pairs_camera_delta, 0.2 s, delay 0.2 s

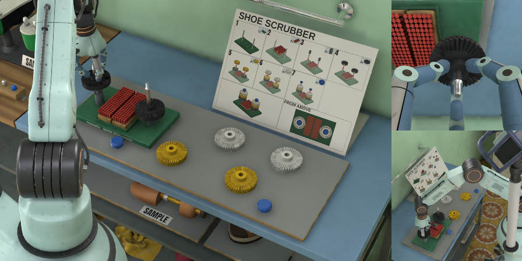R -286 -164 1864, 7 71 70, -48 -59 65, 23, tips 0 -18 146, 18 11 146, -16 9 147. Base. Camera 1274, -4 -74 -68

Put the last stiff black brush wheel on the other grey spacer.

position x=+2 y=+28 z=+26 rotation rx=+0.2 ry=+0.0 rz=+0.0 grip=-15 thumb thumb_x=+0 thumb_y=+9 thumb_z=-4 index index_x=-12 index_y=-7 index_z=-6 middle middle_x=+13 middle_y=-8 middle_z=-7 | base forward=+0 left=+0 turn_left=+0.0
